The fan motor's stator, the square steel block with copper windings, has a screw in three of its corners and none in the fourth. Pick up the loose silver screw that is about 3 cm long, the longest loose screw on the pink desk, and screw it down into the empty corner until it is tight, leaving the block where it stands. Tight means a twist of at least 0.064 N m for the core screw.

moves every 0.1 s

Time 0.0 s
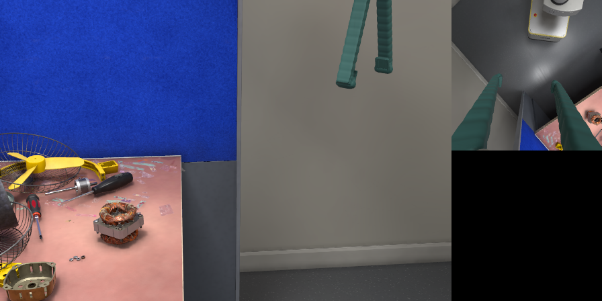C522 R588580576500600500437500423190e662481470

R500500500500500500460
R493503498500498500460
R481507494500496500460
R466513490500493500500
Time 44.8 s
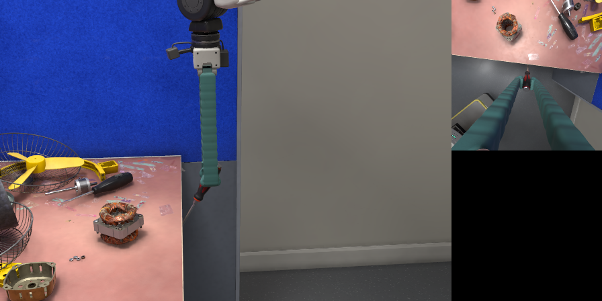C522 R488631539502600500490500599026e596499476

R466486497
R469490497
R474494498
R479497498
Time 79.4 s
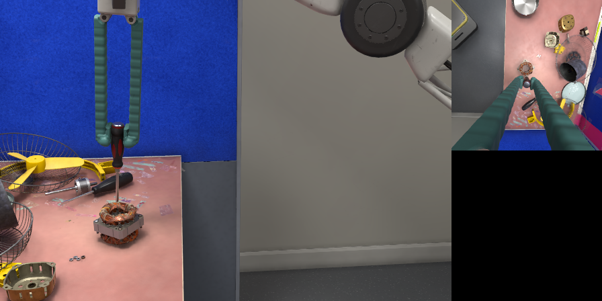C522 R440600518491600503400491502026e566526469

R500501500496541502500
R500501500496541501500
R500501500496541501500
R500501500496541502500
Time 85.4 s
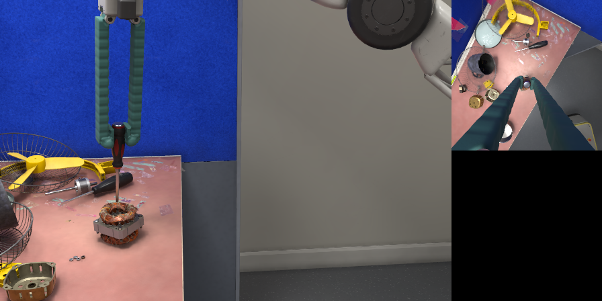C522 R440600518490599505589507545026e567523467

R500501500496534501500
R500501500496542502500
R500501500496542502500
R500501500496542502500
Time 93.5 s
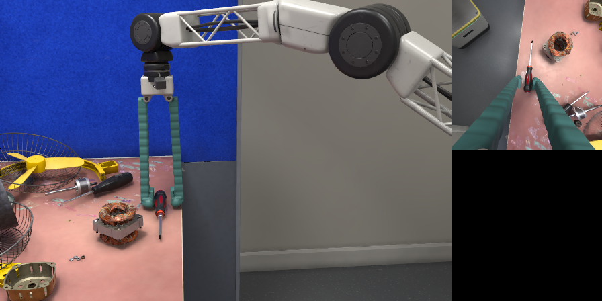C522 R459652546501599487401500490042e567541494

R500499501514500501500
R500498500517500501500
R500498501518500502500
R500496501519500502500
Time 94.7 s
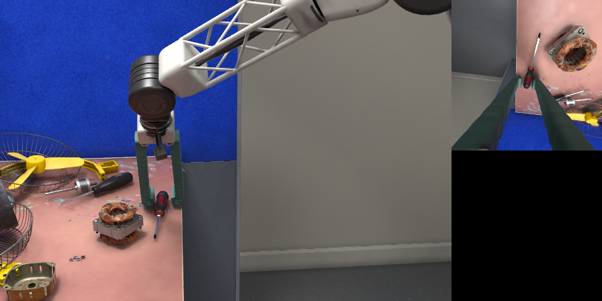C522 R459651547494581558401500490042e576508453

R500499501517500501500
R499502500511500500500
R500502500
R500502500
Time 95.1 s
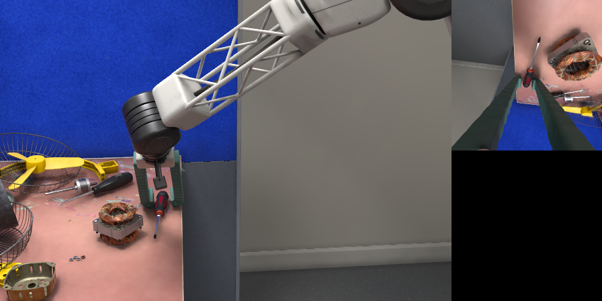C522 R458651547493571570401500490042e573510447

R500502501500500500500
hold
R501502501500500500490
R501502501499500500490
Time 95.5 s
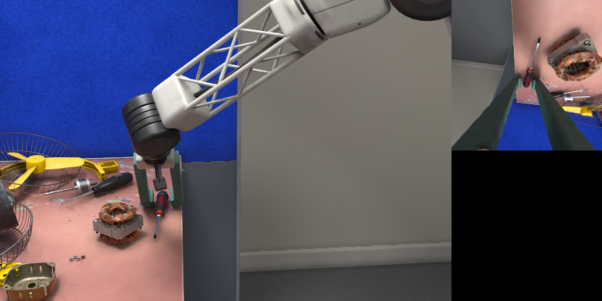C522 R458651547493570571401500490042e573510447

R501502501499500500490
hold
R500502500500500500460
hold
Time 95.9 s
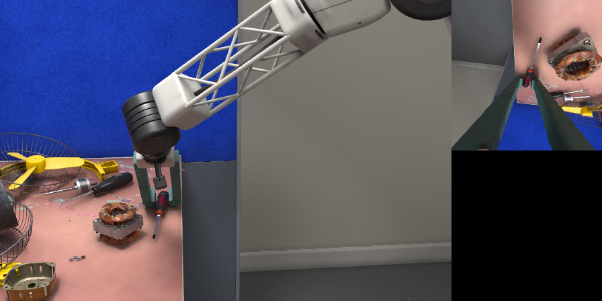C522 R458651547493571570401500490032e573510447

hold
hold
R500502501500500500500
hold
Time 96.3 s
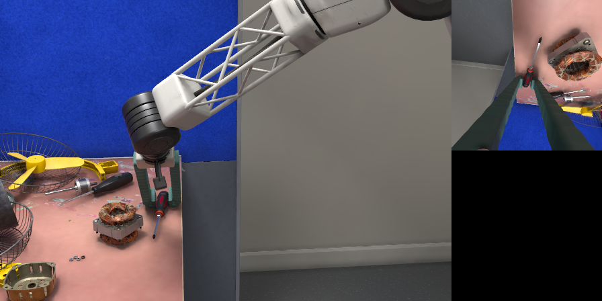C522 R458651547493571570401500490030e573510447

hold
hold
hold
hold
R498494500
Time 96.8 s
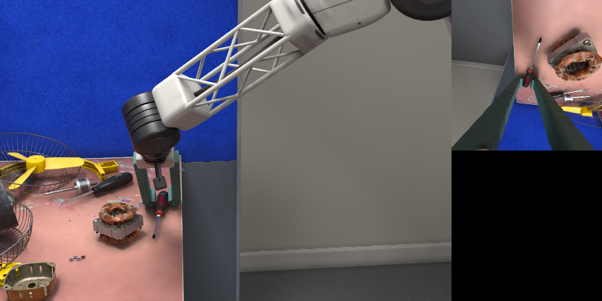C522 R458651547493571570401500490030e573510447

R495485500500499500500
R492474499
R489468498500499500500
R488467497500498500500
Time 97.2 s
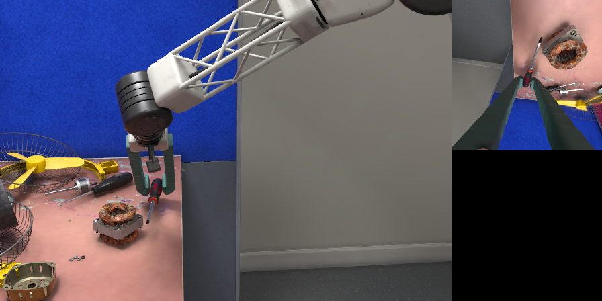C522 R454639546492571570401500488030e575508446

R488467498500498500500
R485470498500498501500
R479474497500497500500
R470482495500495500500
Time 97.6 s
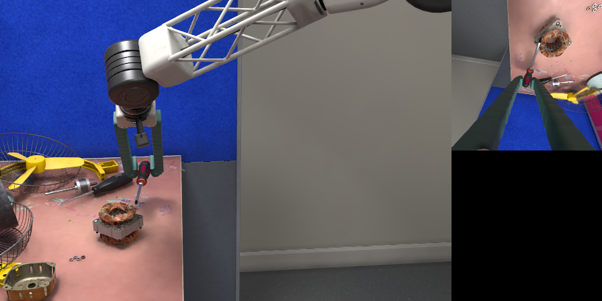C522 R446628545490572569401501484030e575507445

R462489493500493500500
R455495492500492501500
R451498491500491501500
R449500491500490501500
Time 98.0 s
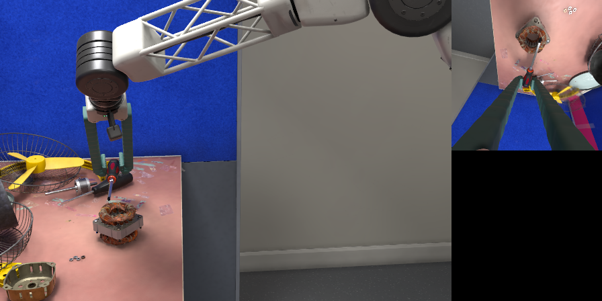C522 R427626541483573566403502474030e568515445

R449500491501489502500
R449499491501489502500
R449499491501490502500
R449500492501490502500
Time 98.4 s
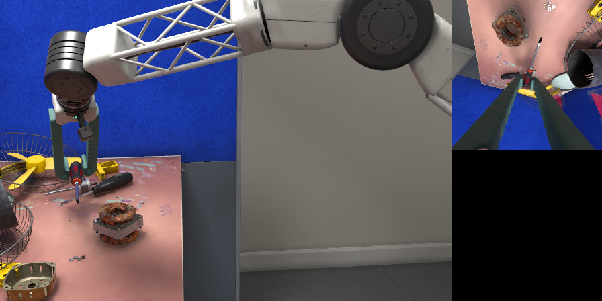C522 R405626537474573563408501461030e558526445

R450500492502490503500
R453501493502491503500
R459505495502492502500
R469512499501494502500
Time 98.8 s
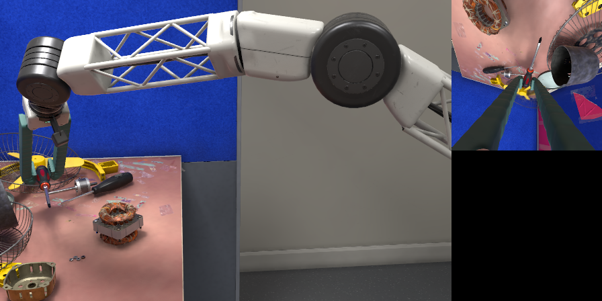C522 R387628534466572561413501451030e549541445

R479516502501496502500
R488521505
R493524506
R495525507
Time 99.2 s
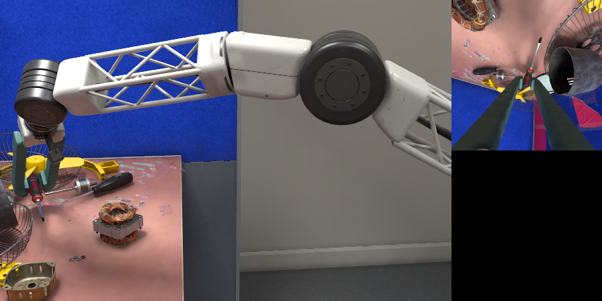C522 R381637536464571561414500449030e545548447

R496524506
R496521506
R497515505
R497511505
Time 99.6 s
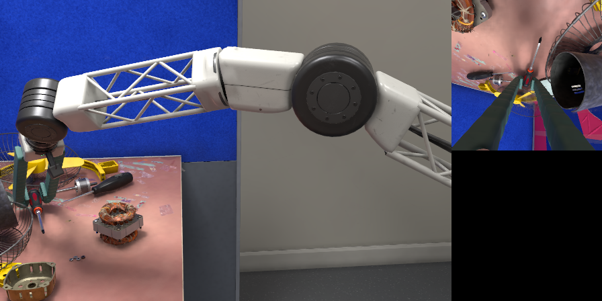C522 R380646538464571561414500449030e543553448

R497510507
R496509507
R496509507
R496507506
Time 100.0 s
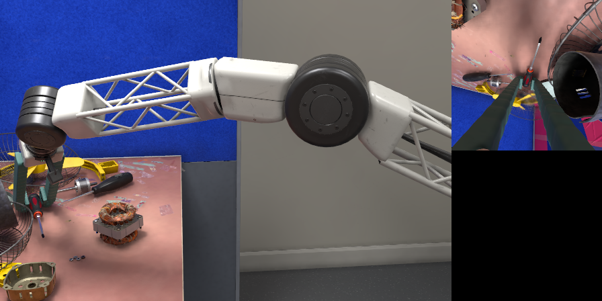C522 R378650542464571561414500449030e541558450

R497505505
hold
hold
hold
R500501500500500500516
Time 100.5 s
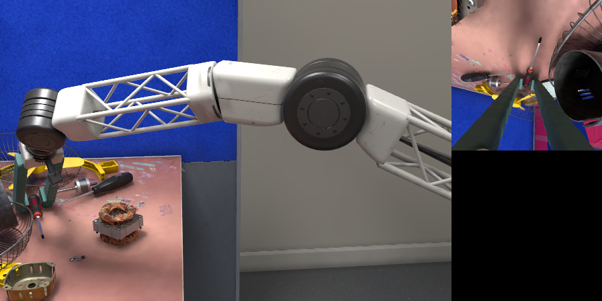C522 R377651542464571561414500449030e540560451

hold
hold
hold
hold
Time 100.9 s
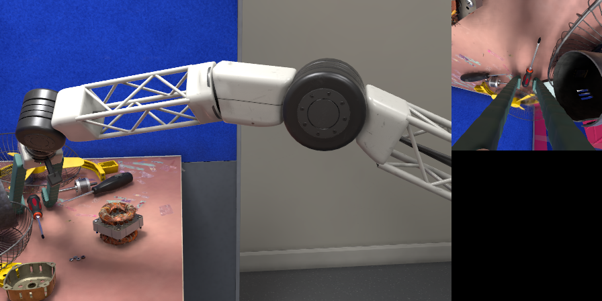C522 R377651542464571561414500448046e540560451

hold
R502497499
R503490497
R504483494
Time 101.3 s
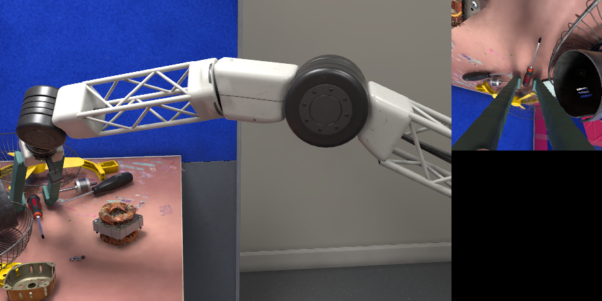C522 R378648541464571561414500449046e541558450

R504482493
R508479490
R516473484
R522467478
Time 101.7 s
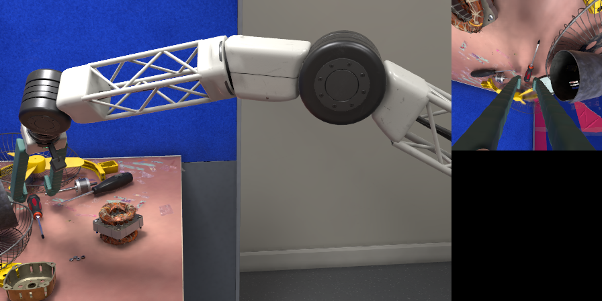C522 R383638536463570561414500448046e545548447

R524466477
R524468477
R524467477
R521470479
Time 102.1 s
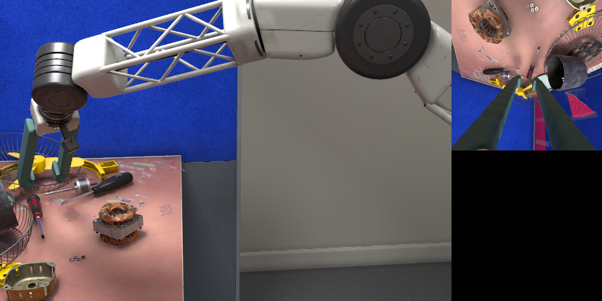C522 R393624526463570561415500448046e556529441

R517476484
R511486490
R505494495
hold
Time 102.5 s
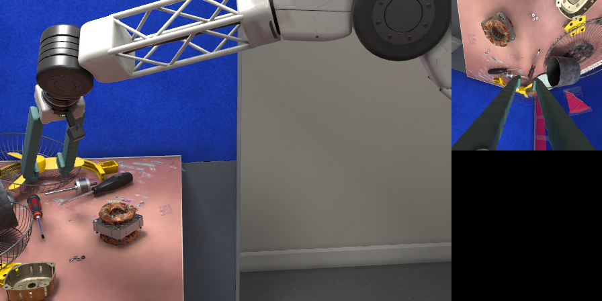C522 R397619522463571561414500448046e561522438

hold
hold
hold
hold
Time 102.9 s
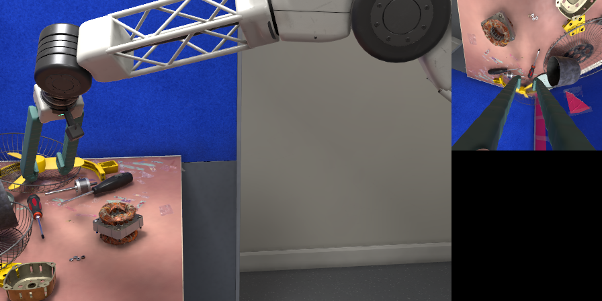C522 R396619522464571561414500449046e560522438

hold
hold
hold
hold
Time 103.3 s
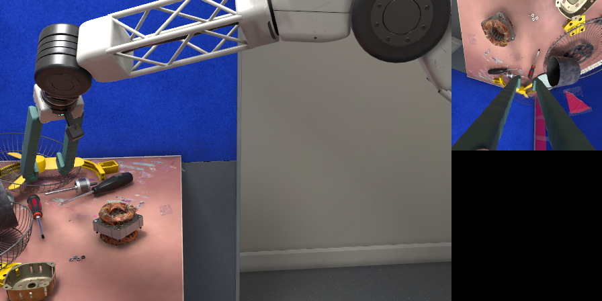C522 R397619522464571561414500449046e560522438

done
